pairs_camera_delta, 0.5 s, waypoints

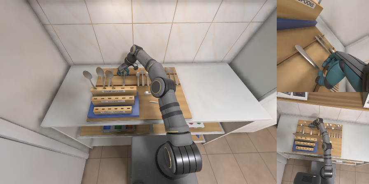R -107 -121 802, 5 57 82, -100 6 2, 7, tips 14 25 91, 15 54 92, 5 37 62. Base. Head -2 53. Camera 595, 0 -60 -80

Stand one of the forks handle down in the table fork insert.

position x=+0 y=+4 z=+6 rotation rx=-0.1 ry=+0.2 rz=+0.0 grip=-4 thumb thumb_x=+0 thumb_y=+3 thumb_z=+0 index index_x=+1 index_y=-4 index_z=+0 middle middle_x=+0 middle_y=+0 middle_z=+0
